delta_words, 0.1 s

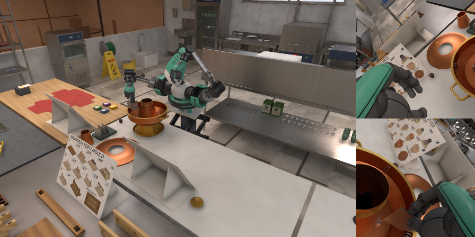R -340 727 1590, 0 100 -6, 13 -6 -99, 0, tips 15 42 124, 24 54 125, 7 54 125, -10 43 56, -22 42 51. L -15 537 1503, 0 100 0, 73 0 68, 24, tips 15 -27 125, 24 -66 125, 6 -66 125, -10 -40 66, -22 -39 60. Base. Camera 981, 0 48 88, 100 0 0

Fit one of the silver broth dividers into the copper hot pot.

R down 18 tipaway 0t503521491i498489495m498489494r500499500l501500500 L right 1 close 1t500500500i500500500m500500500r500500500l500500500 B500500500
